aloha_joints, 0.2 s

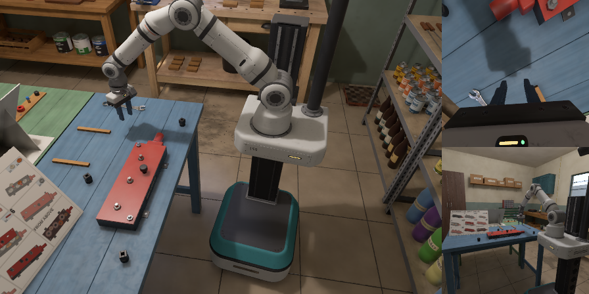R joints 84 46 88 0 47 24, 126 -602 85, 0 1 -100, 95 -30 0, 36. Torso joints 551. Base. Camera 1042 67 898, -70 -19 -68, -27 96 1
[1.463, 0.796, 1.530, 0.004, 0.821, 0.411, 0.33, 0.551, 0.000, 0.000, 0.000]

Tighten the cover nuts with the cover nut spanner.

[1.544, 0.850, 1.426, 0.002, 0.872, 0.201, 0.33, 0.551, 0.000, 0.000, 0.000]
